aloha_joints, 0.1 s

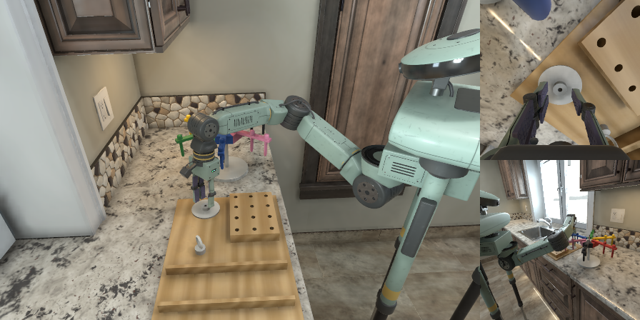R joints 18 112 -83 91 113 -91 172, 674 287 54, 1 9 -100, -99 12 0, 42. Torso joints 602. Base. Camera 146 832 654, 49 -70 -52, -82 -57 -2
[0.322, 1.959, -1.445, 1.596, 1.977, -1.591, 3.010, 0.35, 0.602, 0.000, 0.000, 0.000]

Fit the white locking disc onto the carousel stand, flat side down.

[0.326, 1.969, -1.473, 1.607, 1.987, -1.561, 3.005, 0.35, 0.603, 0.000, 0.000, 0.000]
